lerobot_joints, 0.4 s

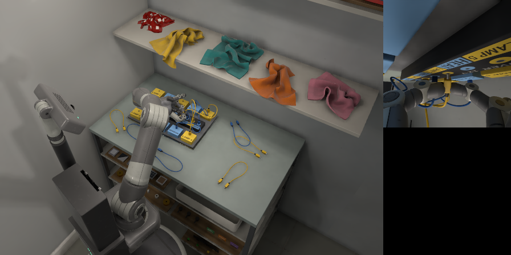R joints -12 36 44 100 -112 93 10, 635 275 59, 69 -43 -59, 57 82 6, 6, tips 0 -16 155, 30 126 155, 0 14 160, -30 116 165. Torso joints 532. Base. Camera -233 -691 1381, 46 48 -74, 73 -69 0
{"j1.pos": -12.5, "j2.pos": 36.3, "j3.pos": 44.2, "j4.pos": 100.2, "j5.pos": -112.2, "j6.pos": 93.5, "j7.pos": 9.7, "grip.pos": 4, "thumb_x.pos": 0.0, "thumb_y.pos": -15.6, "thumb_z.pos": 155.2, "index_x.pos": 30.3, "index_y.pos": 126.3, "index_z.pos": 155.2, "middle_x.pos": 0.0, "middle_y.pos": 13.7, "middle_z.pos": 159.9, "ring_x.pos": -30.3, "ring_y.pos": 115.6, "ring_z.pos": 164.7, "t1.pos": 532.5, "forward.pos": 0.0, "left.pos": 0.0, "turn_left.pos": 0.0}

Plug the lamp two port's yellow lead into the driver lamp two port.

{"j1.pos": -12.7, "j2.pos": 36.3, "j3.pos": 44.4, "j4.pos": 100.2, "j5.pos": -111.6, "j6.pos": 93.7, "j7.pos": 9.5, "grip.pos": 0, "thumb_x.pos": 0.0, "thumb_y.pos": -8.3, "thumb_z.pos": 152.2, "index_x.pos": 30.3, "index_y.pos": 124.9, "index_z.pos": 156.6, "middle_x.pos": 0.0, "middle_y.pos": -0.4, "middle_z.pos": 151.8, "ring_x.pos": -30.3, "ring_y.pos": 116.4, "ring_z.pos": 163.6, "t1.pos": 532.3, "forward.pos": 0.0, "left.pos": 0.0, "turn_left.pos": 0.0}
